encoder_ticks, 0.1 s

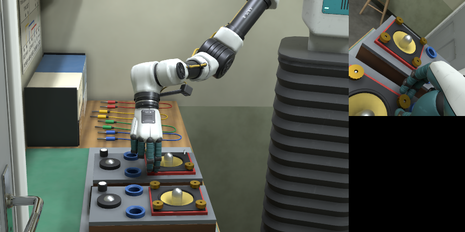R joints 29 28 68 43 -67 -32, 561 -422 131, 0 -1 -100, 95 32 -1, 24, tips 15 27 124, 23 66 125, 6 66 126, -10 39 65, -21 39 59. Torso joints 452. Base. Camera 1743 -95 697, -92 -21 -34, -24 97 4
2380,2370,2821,2534,1283,1688,24,15,27,124,23,66,125,6,66,126,-10,39,65,-21,39,59,452,0,0,2048

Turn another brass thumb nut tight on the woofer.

2464,2383,2696,2646,1211,1433,18,15,29,124,23,62,125,6,61,125,-10,40,66,-21,39,59,452,0,0,2048
